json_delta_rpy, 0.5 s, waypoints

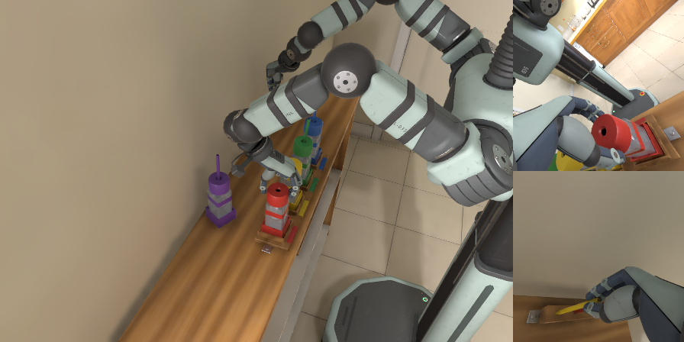R 607 -220 164, 1 0 -100, 77 -64 1, 1, tips 13 30 105, 20 44 106, 6 45 106, -8 33 56. L 442 192 155, 1 0 -100, 95 32 1, 52, tips 13 -3 105, 20 -68 106, 5 -67 105, -8 -36 47. Base. Camera 245 875 875, 26 -69 -68, -93 -37 2

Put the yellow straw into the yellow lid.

{"right": {"position": {"x": -0.1, "y": -0.3, "z": -0.6}, "grip": 0.00, "thumb": {"thumb_x": 0.0, "thumb_y": 6.1, "thumb_z": -1.7}, "index": {"index_x": -0.2, "index_y": -2.6, "index_z": -0.8}, "middle": {"middle_x": 0.0, "middle_y": -3.6, "middle_z": -1.7}, "ring": {"ring_x": 0.0, "ring_y": 0.3, "ring_z": -3.4}}, "left": {"position": {"x": 6.1, "y": 8.5, "z": 25.9}, "rotation": {"roll": 0.1, "pitch": 0.1, "yaw": 16.4}, "grip": 0.87, "thumb": {"thumb_x": 0.0, "thumb_y": 4.4, "thumb_z": 0.0}, "index": {"index_x": 0.0, "index_y": -12.5, "index_z": 0.1}, "middle": {"middle_x": 0.0, "middle_y": -14.0, "middle_z": 0.0}, "ring": {"ring_x": 0.1, "ring_y": 2.0, "ring_z": 8.1}}}
